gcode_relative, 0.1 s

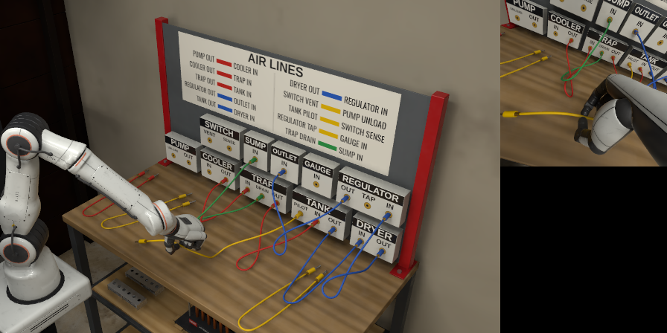R 449 -242 63, 3 25 -97, 99 -13 0, 0, tips 25 54 155, 26 76 157, 9 64 89, -14 61 79, -31 60 72. Base. Camera -499 -1284 1251, 67 53 -53, 62 -78 0

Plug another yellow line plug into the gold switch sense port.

G91 G1 X-1.0 Y-7.7 Z-10.3
